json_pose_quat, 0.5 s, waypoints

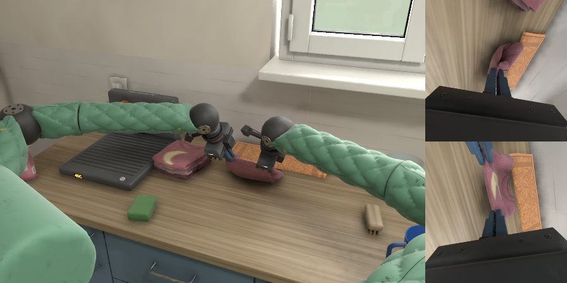R 893 -77 106, 49 31 -82, 86 0 51, 3. L 897 37 106, 51 -17 -84, 85 0 52, 5. Camera -114 -372 744, 80 37 -47, 41 -91 -2
{"right": {"position": [0.893, -0.077, 0.106], "rotation": [0.080, 0.642, 0.704, 0.292], "gripper": 0.003}, "left": {"position": [0.897, 0.037, 0.106], "rotation": [0.249, 0.695, 0.662, 0.131], "gripper": 0.005}}

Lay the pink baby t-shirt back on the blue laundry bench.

{"right": {"position": [0.842, -0.078, 0.060], "rotation": [0.045, 0.657, 0.706, 0.260], "gripper": 0.000}, "left": {"position": [0.846, 0.037, 0.060], "rotation": [0.216, 0.700, 0.674, 0.097], "gripper": 0.004}}
